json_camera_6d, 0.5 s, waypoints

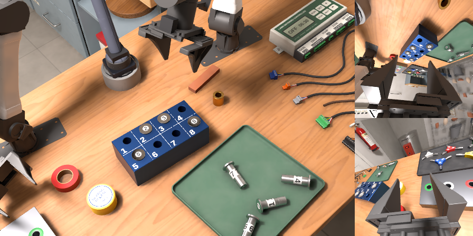R -309 154 897, 82 53 -23, -58 76 -30, 75. L 8 -126 1020, -19 86 47, 82 40 -40, 75. Camera 907, -7 -61 -79
{"right": {"position": [-0.309, 0.154, 0.897], "rotation": [-0.015, -0.379, -0.925, -0.579, 0.758, -0.301], "gripper": 0.075}, "left": {"position": [0.008, -0.126, 1.020], "rotation": [0.537, -0.305, 0.787, 0.821, 0.404, -0.404], "gripper": 0.075}}

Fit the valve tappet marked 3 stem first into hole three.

{"done": true}
